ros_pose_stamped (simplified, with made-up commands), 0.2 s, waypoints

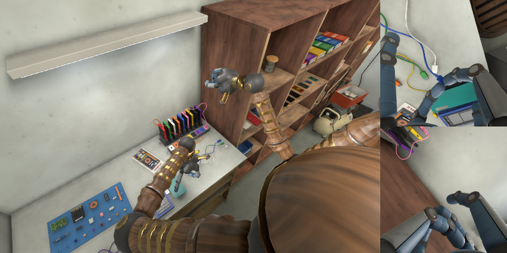R 749 -209 469, 90 0 -43, 43 0 90, 0, tips 0 32 117, 23 0 178, 1 -8 151, -23 0 178. L 561 100 62, 0 0 -100, -94 -33 -1, 2, tips 0 12 163, 123 0 174, 0 -9 160, -120 0 175. Base. Camera 138 368 1020, 55 -38 -74, -59 -80 -3
right_pose: {position: {x: 0.7494, y: -0.2094, z: 0.4693}, orientation: {x: 0.597, y: 0.597, z: 0.379, w: 0.379}}
right_gripper: {position: 0.0000}
right_thumb: {thumb_x: 0.0000, thumb_y: 0.0325, thumb_z: 0.1169}
right_index: {index_x: 0.0226, index_y: 0.0001, index_z: 0.1784}
right_middle: {middle_x: 0.0008, middle_y: -0.0077, middle_z: 0.1515}
right_ring: {ring_x: -0.0226, ring_y: -0.0001, ring_z: 0.1785}
left_pose: {position: {x: 0.5607, y: 0.1003, z: 0.0616}, orientation: {x: -0.815, y: 0.580, z: 0.000, w: 0.003}}
left_gripper: {position: 0.0021}
left_thumb: {thumb_x: 0.0000, thumb_y: 0.0122, thumb_z: 0.1628}
left_index: {index_x: 0.1226, index_y: -0.0001, index_z: 0.1742}
left_middle: {middle_x: -0.0001, middle_y: -0.0095, middle_z: 0.1601}
left_ring: {ring_x: -0.1201, ring_y: 0.0003, ring_z: 0.1751}
base: {forward: 0.0000, left: 0.0000, turn_left: 0.000}

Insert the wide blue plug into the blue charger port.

right_pose: {position: {x: 0.7498, y: -0.2096, z: 0.4687}, orientation: {x: 0.597, y: 0.597, z: 0.379, w: 0.379}}
right_thumb: {thumb_x: 0.0000, thumb_y: 0.0347, thumb_z: 0.1217}
right_index: {index_x: 0.0229, index_y: 0.0001, index_z: 0.1787}
right_middle: {middle_x: 0.0001, middle_y: -0.0203, middle_z: 0.1403}
right_ring: {ring_x: -0.0225, ring_y: -0.0002, ring_z: 0.1785}
left_pose: {position: {x: 0.5619, y: 0.0981, z: 0.0821}, orientation: {x: -0.738, y: 0.675, z: 0.000, w: 0.000}}
left_gripper: {position: 0.0000}
left_thumb: {thumb_x: 0.0000, thumb_y: -0.0019, thumb_z: 0.1502}
left_index: {index_x: 0.1197, index_y: -0.0001, index_z: 0.1758}
left_middle: {middle_x: -0.0001, middle_y: 0.0091, middle_z: 0.1447}
left_ring: {ring_x: -0.1165, ring_y: 0.0003, ring_z: 0.1770}
